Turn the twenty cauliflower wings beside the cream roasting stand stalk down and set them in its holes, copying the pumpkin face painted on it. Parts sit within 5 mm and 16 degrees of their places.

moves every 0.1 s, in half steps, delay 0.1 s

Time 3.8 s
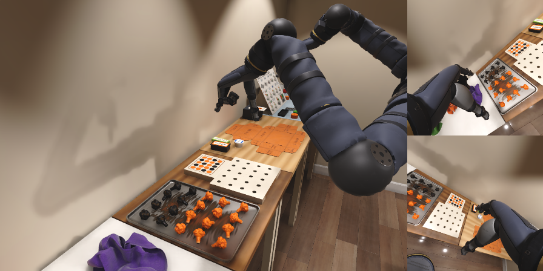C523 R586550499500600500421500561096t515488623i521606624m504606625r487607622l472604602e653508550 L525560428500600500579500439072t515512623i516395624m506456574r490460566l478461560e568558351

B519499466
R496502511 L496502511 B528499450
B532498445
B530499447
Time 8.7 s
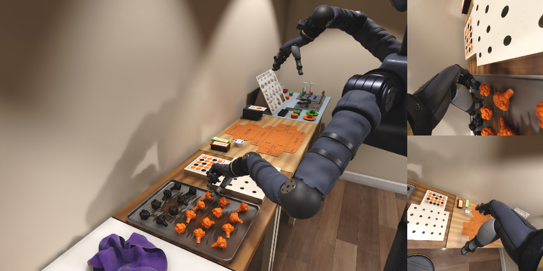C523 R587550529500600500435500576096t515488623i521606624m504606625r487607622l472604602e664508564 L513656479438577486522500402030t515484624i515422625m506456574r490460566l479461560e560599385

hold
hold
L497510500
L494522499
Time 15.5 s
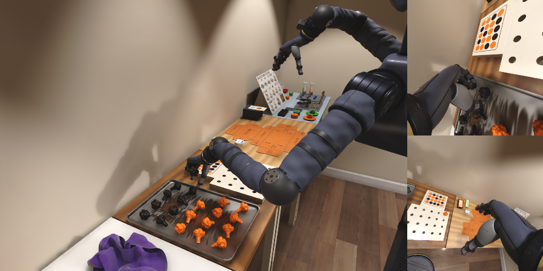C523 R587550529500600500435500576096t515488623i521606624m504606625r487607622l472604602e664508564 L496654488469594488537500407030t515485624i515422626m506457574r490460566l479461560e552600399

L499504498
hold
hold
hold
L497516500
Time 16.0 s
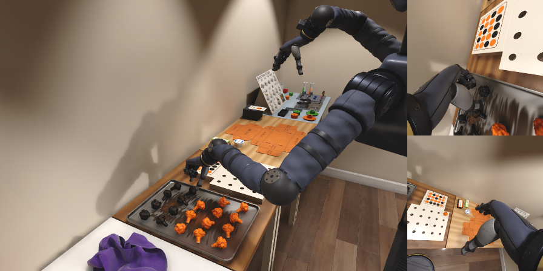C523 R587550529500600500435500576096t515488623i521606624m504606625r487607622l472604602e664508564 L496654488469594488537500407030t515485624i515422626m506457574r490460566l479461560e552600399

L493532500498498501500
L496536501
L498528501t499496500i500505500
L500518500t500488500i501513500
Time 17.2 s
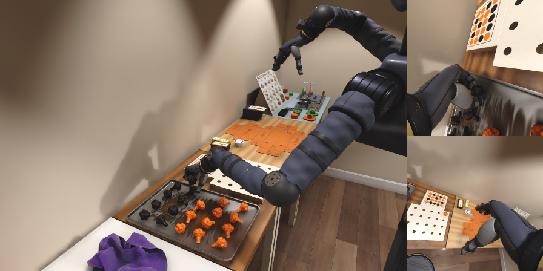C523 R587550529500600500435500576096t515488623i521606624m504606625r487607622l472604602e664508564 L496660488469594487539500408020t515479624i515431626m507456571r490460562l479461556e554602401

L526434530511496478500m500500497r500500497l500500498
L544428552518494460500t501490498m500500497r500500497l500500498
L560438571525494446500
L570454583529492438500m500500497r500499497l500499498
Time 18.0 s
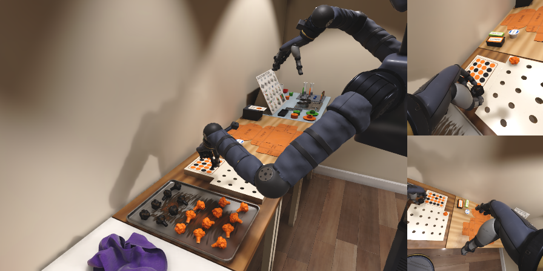C523 R587550529500600500435500576096t515488623i521606624m504606625r487607622l472604602e664508564 L522643517536591520547500412020t515478624i515431626m507456564r490459557l478459552e554608418

L571522580527492452500
L561530565519494467500
L542532546510496483500t500491498m500499500r500498499
L526532526
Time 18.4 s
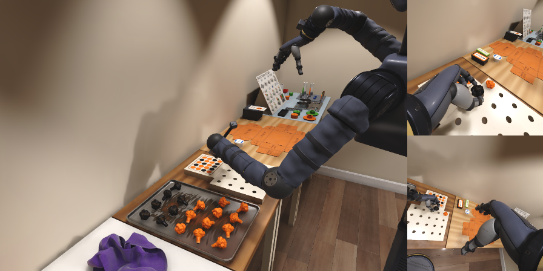C523 R587550529500600500435500576096t515488623i521606624m504606625r487607622l472604602e664508564 L537647534561571536551500414020t515478624i515431626m507455563r490458556l478458551e562616428

L512524511
L505514504
L502506499
L500502500
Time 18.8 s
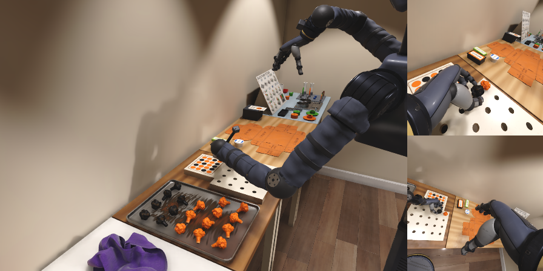C523 R587550529500600500435500576096t515488623i521606624m504606625r487607622l472604602e664508564 L540651536561570537552500414021t515479624i515431626m507455563r490457556l478458551e563617429

L500500500
hold
L500502500
L499510498
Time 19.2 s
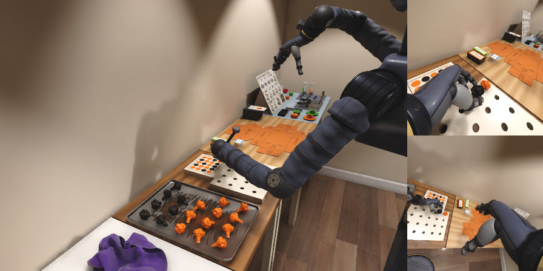C523 R587550529500600500435500576096t515488623i521606624m504606625r487607622l472604602e664508564 L540652536561570537552500414021t515479624i515431626m507455563r490457556l478458551e563617429

L500518500502502499500
L500522500
L500518500
L500516500
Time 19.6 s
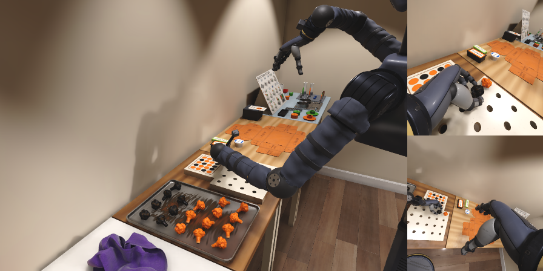C523 R587550529500600500435500576096t515488623i521606624m504606625r487607622l472604602e664508564 L540656536562569537551500414021t515479624i515431626m507455563r490457556l478458551e564617431

L500514500t499492499i501507499
L500510500t500497500i501502500
L500506500t500501500i500499500
L500504500t501502500i500498500
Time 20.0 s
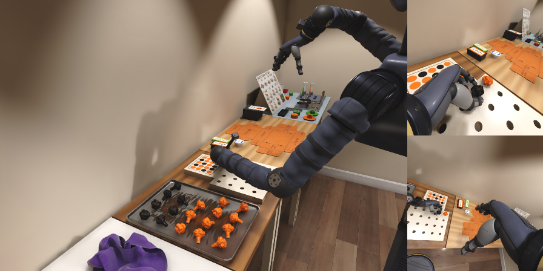C523 R587550529500600500435500576096t515488623i521606624m504606625r487607622l472604602e664508564 L540658536562569537551500414022t514479625i515430626m507455563r490457556l478458551e565618431

Lt501503500i500497500
Lt500504500i500496500
Lt500506500i500493500m500501505r500502504l501502502
Lt500503500m500502507r500501503l501503503
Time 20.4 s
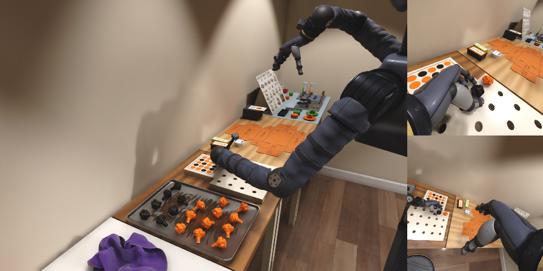C523 R587550529500600500435500576096t515488623i521606624m504606625r487607622l472604602e664508564 L540658536562569537551500414029t515484625i515425626m507455564r490457556l478459551e565618431

Lm500502507r500502507l500502506
Li500499499m500500506r500501504l500500504
L501482494m499500504l500500503
L502460486500500503500m499500503r500500502l501500502
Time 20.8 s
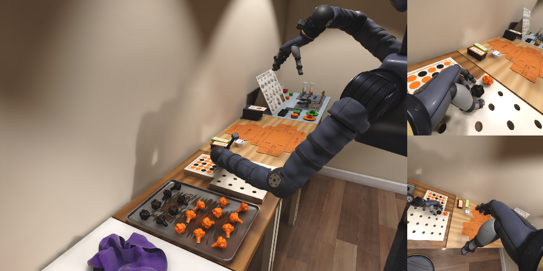C523 R587550529500600500435500576096t515488623i521606624m504606625r487607622l472604602e664508564 L540657536562569537551500414031t515485625i515422625m507456572r490459562l478461557e565618431

L504444460490502517500r500500502
L507440434479506537500m500500501r500500502l500500502
L511448411471510552500r500500502
L516462398466512563500l500500501
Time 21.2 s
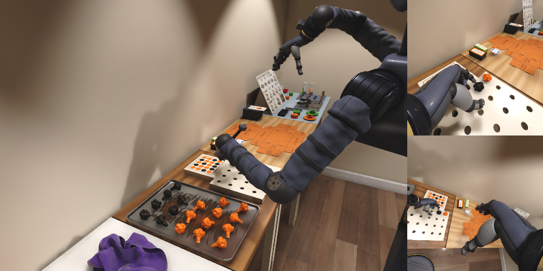C523 R587550529500600500435500576096t515488623i521606624m504606625r487607622l472604602e664508564 L540646522544587524548501412031t515485625i515422625m506457574r490459565l478461559e559612415

L517478392465512569500r500501501
L517490388466512570500
L517500388466512570500
L518508387467514572500
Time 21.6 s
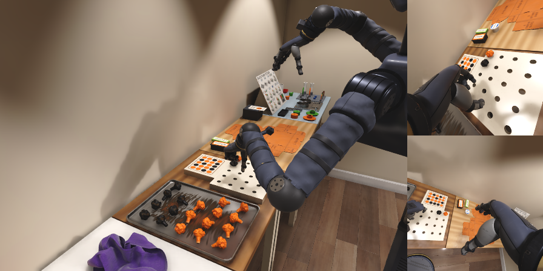C523 R587550529500600500435500576096t515488623i521606624m504606625r487607622l472604602e664508564 L542643498494600498540501408031t515485625i515422625m506457574r490460566l478461559e557604396

L515518386470514572500
L515526386472512571500
L514530395478510559500
L510532407484506540500
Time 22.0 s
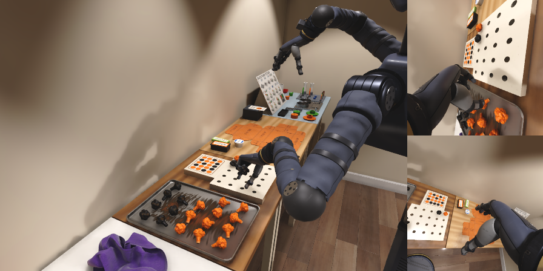C523 R587550529500600500435500576096t515488623i521606624m504606625r487607622l472604602e664508564 L544647473447583483531501405031t515485625i515422625m506457574r490460566l478461559e564597379

L505534428491504521500
L503534452
L500526473
L499518488
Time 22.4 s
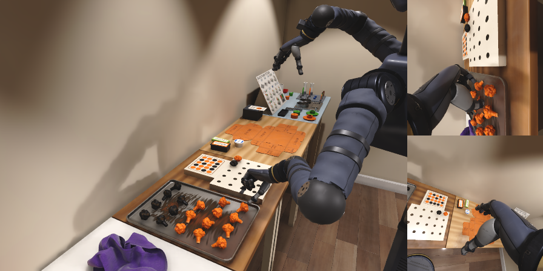C523 R587550529500600500435500576096t515488623i521606624m504606625r487607622l472604602e664508564 L544654461439577481529500404031t515485625i515422625m506457574r490460566l478461559e566591372

hold
L500504500
hold
L500500500
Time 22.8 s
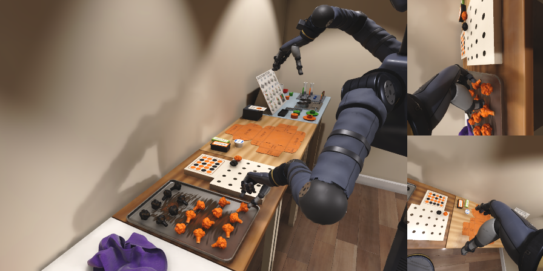C523 R587550529500600500435500576096t515488623i521606624m504606625r487607622l472604602e664508564 L544655461439577481529500404031t515485625i515422625m506457574r490460566l478461559e567591372

hold
L500512500
L498528501500498500500
L498534501
L500530500t500498500i500502500
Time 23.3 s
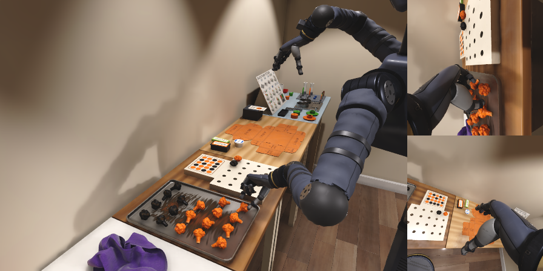C523 R587550529500600500435500576096t515488623i521606624m504606625r487607622l472604602e664508564 L544659461439577481530500405031t515485625i515422625m506457574r490460566l478461559e569594372

L500522500t500490500i500510500
L500512500t500488500i500512500
L500504500t500489500i500511500
Lt500497499i501503499
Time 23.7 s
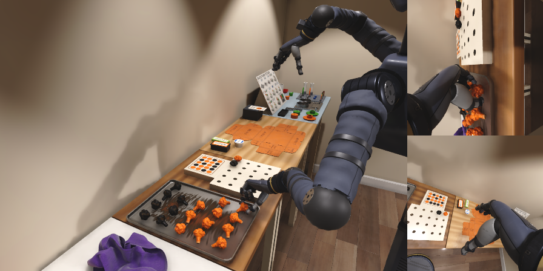C523 R587550529500600500435500576096t515488623i521606624m504606625r487607622l472604602e664508564 L544663461439577481530500405021t515478625i514428626m506457574r490460566l478461559e570596373

Lt501494498i502507498m500500497r500500497l501500498
L500502500t501493498
L500500500t501491498i501509498m500500497r500500497l501500497
L501484504i500508499m500500497r500500497l501500497
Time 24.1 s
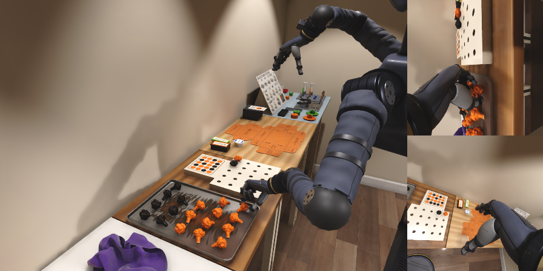C523 R587550529500600500435500576096t515488623i521606624m504606625r487607622l472604602e664508564 L544663461439577481530500405020t515478624i516429625m506457571r490460563l479461557e570596373

L498460511500498497500t501493499i500506499m500500497r500500497
L491438533507494483500t501496500i500504500m500500497r500500497l500500498
L485428562512492462500r500499498l500499499e445478529
L479432588519490447500m500499499e440490550
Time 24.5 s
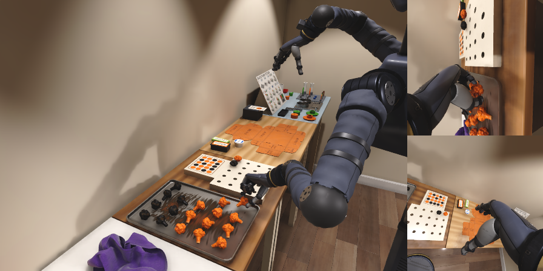C523 R588550529500600500435500576096t515488623i521606624m504606625r487607622l472604602e664508564 L543652468451586483534500406020t516478625i515429625m506457568r490460560l479461554e563593376

L474444609523488439500t500495499r499498500l500499500
L474460619527486434500t500494499i501506499
L474472623530486432500t500493499i501507499
L474486623533486433500i501508499m500500499r500499499l500500499
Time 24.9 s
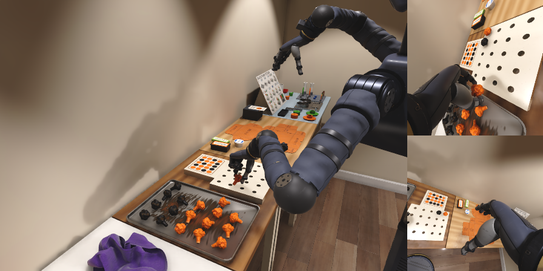C523 R587550529500600500435500576096t515488623i521606624m504606625r487607622l472604602e664508564 L539643490490599495542500409020t516478625i515429626m506456567r490458560l479460554e555598392

L474500623533486435500t500492498i501509498m500500498r500499498l500499498
L478514611529488448500t500491498m500500497r500499497
L482526596524492461500l500499498
L490534569514494478500m500499498
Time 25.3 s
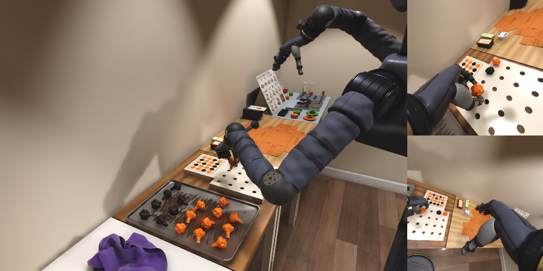C523 R587550529500600500435500576096t515488623i521606624m504606625r487607622l472604602e664508564 L535643516531593518550500413020t515477624i515430625m506456565r490457558l478459553e554607412

L496538542506496491500r500500499
L499532520
L500520507t500494499i500506499
Lt500496499i500504499m500501501r500500501l501500501
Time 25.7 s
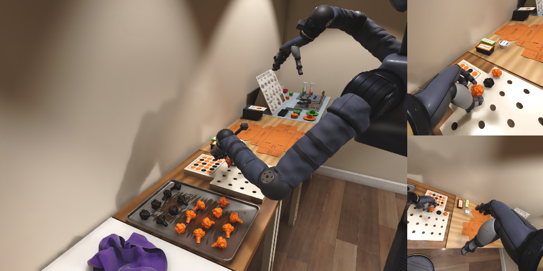C523 R587550529500600500435500576096t515488623i521606624m504606625r487607622l472604602e664508564 L534650525538590523551500414020t515477624i515430625m506455563r490457557l478458552e556610418

L500506497m500501503r500501502l501501502
Lr500501503
Lm500500503l500501502
hold
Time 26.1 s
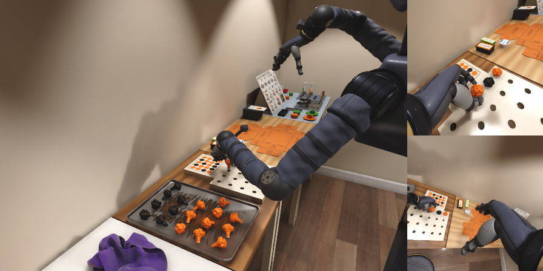C523 R587550529500600500435500576096t515488623i521606624m504606625r487607622l472604602e664508564 L534651525538590523552500414021t515478624i515429625m506456566r490458559l478459554e556610418

L502504499
L502510499502500499500
L502514499
L500512500
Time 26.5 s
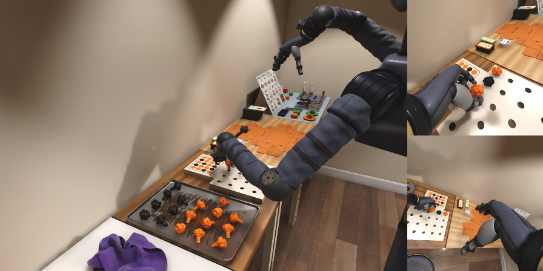C523 R587550529500600500435500576096t515488623i521606624m504606625r487607622l472604602e664508564 L534652525538589524552501414021t515478624i515429625m506456567r490458560l478460554e557611418

L501514502499502498500
L501518502
L500516500500500500500
L502514499i501504500m500500501r500500501
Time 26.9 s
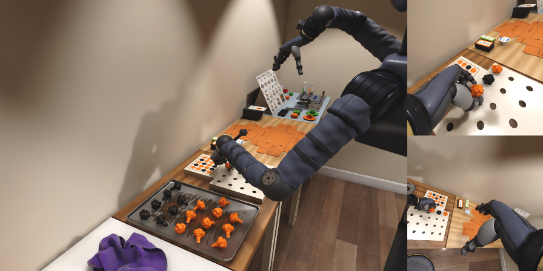C523 R587550529500600500435500576096t515488623i521606624m504606625r487607622l472604602e664508564 L534656525539589523551500414021t515478624i515429625m506456567r490458560l478460554e557611419

L502512499t500498500i500502500
L500510500t500501500i500499500m500500499r500500499
Lt500502500i500499500m500500499r500500499
Lt500503500i500497500
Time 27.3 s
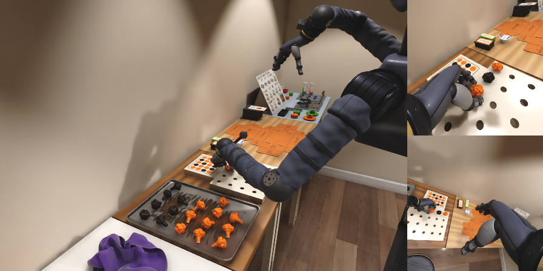C523 R587550529500600500435500576096t515488623i521606624m504606625r487607622l472604602e664508564 L534658525539589523551500414023t515479624i515428625m506456567r490459560l478460554e558612419

Lt500504500i500496500
Lt500504500i500495500m500500503r500500502l500500502
L502500499m500501505
Lt500502500m500500505
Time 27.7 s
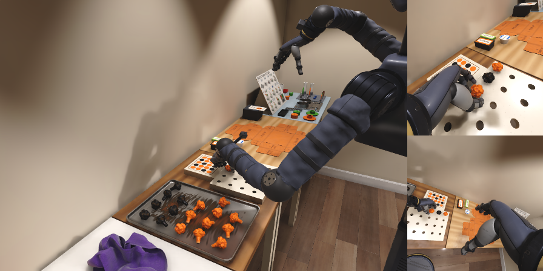C523 R587550529500600500435500576096t515488623i521606624m504606625r487607622l472604602e664508564 L534658525539589523551500414029t515483624i515423625m506456569r490459561l478460556e558612419

L497492495m500500504r500500502l500500502
L489474488500498500500r500500502
L476460470501490502500m500500502r500500502
L461460444501472504500r500500502l501500501
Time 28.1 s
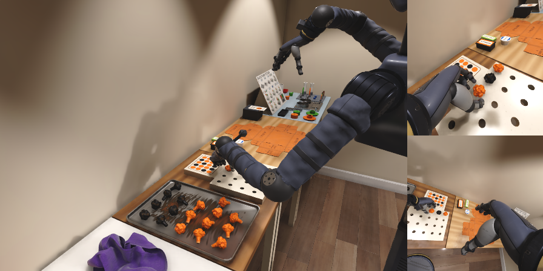C523 R587550529500600500435500576096t515488623i521606624m504606625r487607622l472604602e664508564 L531653522537590524554501416030t515484624i515422625m506456573r490459563l478460558e556610415

L447468425501452504500
L440476415500438507500
L436484413500432510500r500501501l500501501e549516441
L433492412500428510500
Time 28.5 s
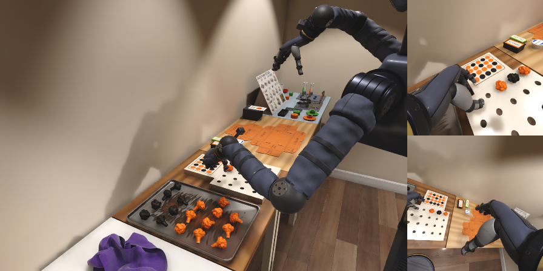C523 R587550528500600500435500576096t515488623i521606624m504606625r487607622l472604602e664508564 L518647505519591537584505445030t515484624i515422625m506456574r490459565l479460558e562610400

L435498414497426510500r500501501
L433502412494426509500
L433504412493428507500r500500501l501500501
L433508412493428507500
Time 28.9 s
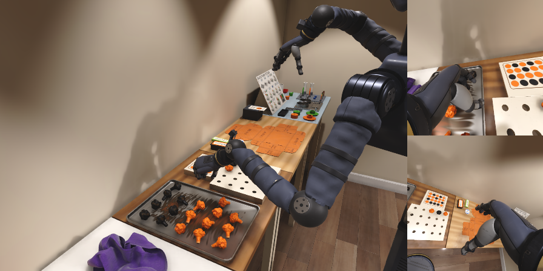C523 R587550529500600500435500576096t515488623i521606624m504606625r487607622l472604602e664508564 L501647483489592537599511502030t515484624i515422625m506456574r490460566l479461559e574617399

L433510415492426506500e523528540
L434514417491426504500e509522550
L436516423491436504500e496514547
L442520431492456503500
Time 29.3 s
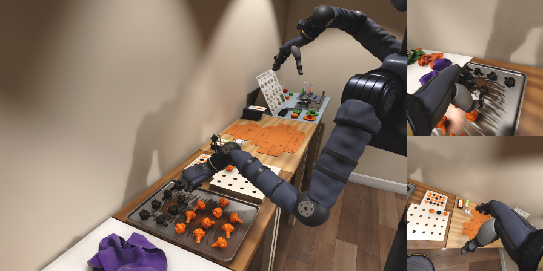C523 R587550529500600500435500576096t515488623i521606624m504606625r487607622l472604602e664508564 L488649467473593523588515545030t515484624i515422625m506456574r490460566l479461560e577622407

L451520441496476501500
L466518455
L478516472
L490512485
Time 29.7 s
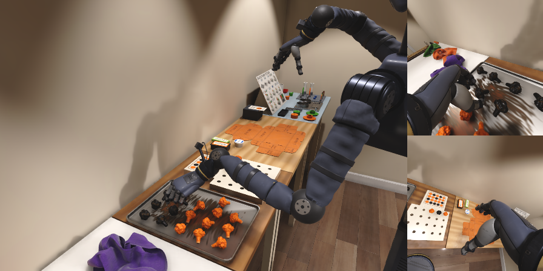C523 R587550529500600500435500576096t515488623i521606624m504606625r487607622l472604602e664508564 L479653457470594519583516553030t515484624i515422625m506456574r490460566l479461560e575621407

L497508495
hold
hold
hold
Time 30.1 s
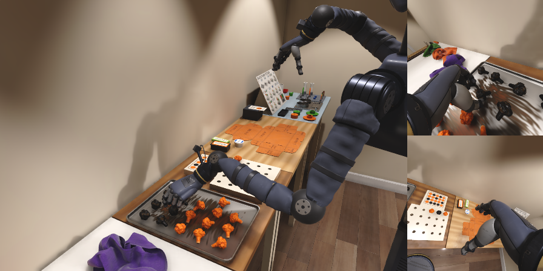C523 R587550529500600500435500576096t515488623i521606624m504606625r487607622l472604602e664508564 L479654456470594519583516553030t515484624i515422625m506456574r490460566l479461560e575621407

L500516500
L498532501
L500536503
L500528503500502500500t500496500i500504500
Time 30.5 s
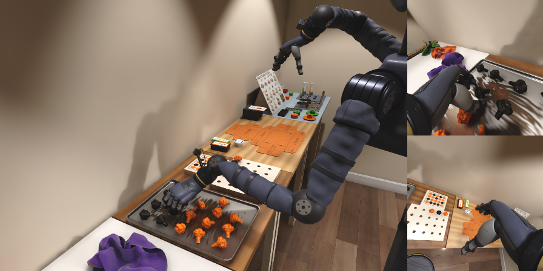C523 R587550529500600500435500576096t515488623i521606624m504606625r487607622l472604602e664508564 L479660456470594519583516553030t515484624i515422625m506456574r490460566l479461560e576622408

L500518500t500488500i500512500
L500510497i500512500
Lt500499500i500502500
Lt500497499i501505499m500500499r500500498l500500499
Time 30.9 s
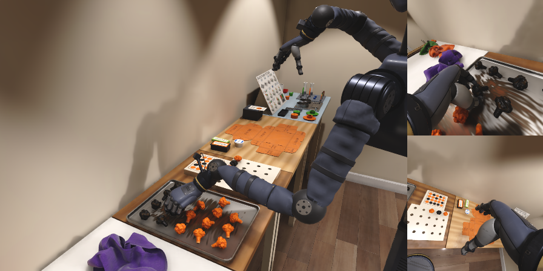C523 R588550529500600500435500576096t515488623i521606624m504606625r487607622l472604602e664508564 L479662456470594519584516553021t515478625i515428626m506456574r490460566l479461560e577622408

Lt500493498i501508498m500500497r500500497l500500497
Ll501500497
L501496502t501491499i501509498m500500497r500500497
L505478507m500500497r500500497l501499497e494494495
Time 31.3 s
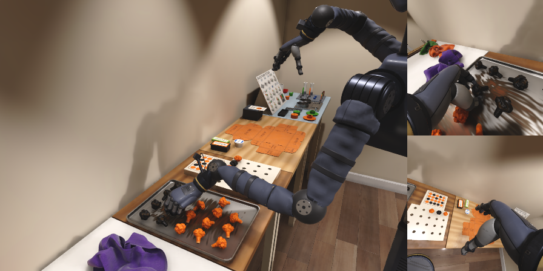C523 R587550529500600500435500576096t515488623i521606624m504606625r487607622l472604602e664508564 L479662456471594519584516553019t515477624i515430625m506456571r490460563l479461557e577622408

L509456513496504498500m500500497
L524442530486518490500m500500497r500500497
L539438551475532481500m500500497r500500497l500500498
L550444568463542479500
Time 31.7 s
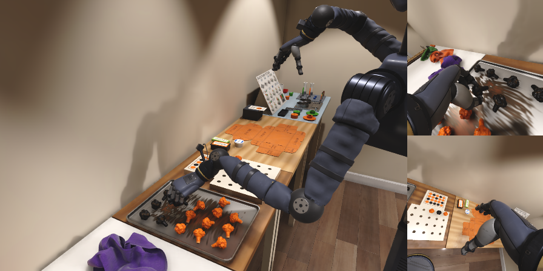C523 R587550529500600500435500576096t515488623i521606624m504606625r487607622l472604602e664508564 L484651462479597513590514540019t515477624i515430625m506456567r490460560l479460554e572619408

L557456577456550479500m500500497r500499497l500500498
L563468583451552483500
L566476586450554489500e459482546
L568484586451554493500t500492498m500499498r499499499l500499499e465484551
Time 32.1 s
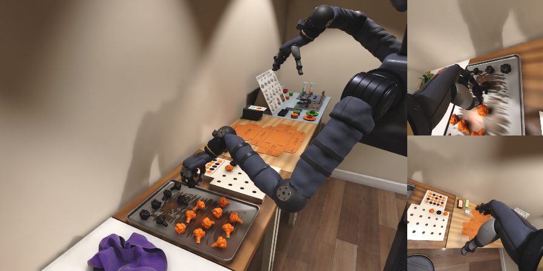C523 R587550529500600500435500576096t515488623i521606624m504606625r487607622l472604602e664508564 L499643481490597479599509493019t515477624i515430625m506456564r490459557l479460552e563616416

L569488584452554497500
L570496583452554505500
L573502583454554511500r500499499l500499499
L574508580454554515500
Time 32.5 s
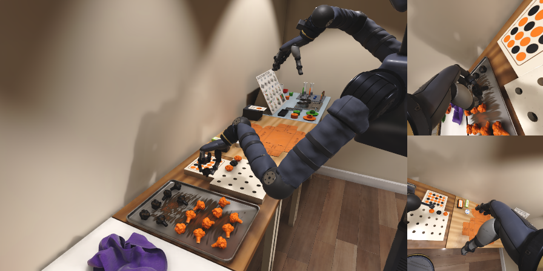C523 R587550529500600500435500576096t515488623i521606624m504606625r487607622l472604602e664508564 L514642498471583453588504453019t515477624i515430625m506455563r490458556l478458551e560614428

L571514577458552517500
L566522569469540515500
L557528560481526511500
L541530544492514506500
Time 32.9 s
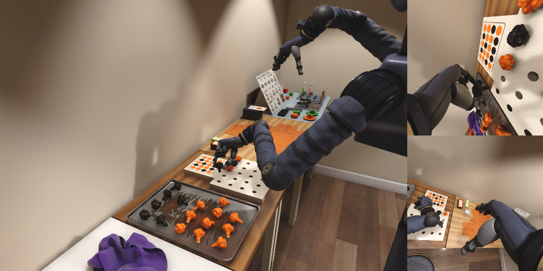C523 R587550529500600500435500576096t515488623i521606624m504606625r487607622l472604602e664508564 L526647512450568447572499431019t515477624i515430625m506455563r490458556l478458551e563615439

L524530527e512504524
L511522512
L502514503
hold
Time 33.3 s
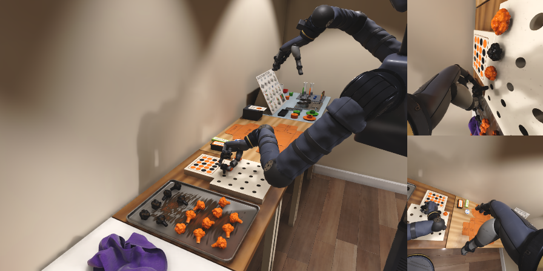C523 R587550529500600500435500576096t515488623i521606624m504606625r487607622l472604602e664508564 L528651515449568447572500430019t515477624i515430625m506455563r490458556l478458551e565616443

hold
hold
L502506499
L500514497
L500516497
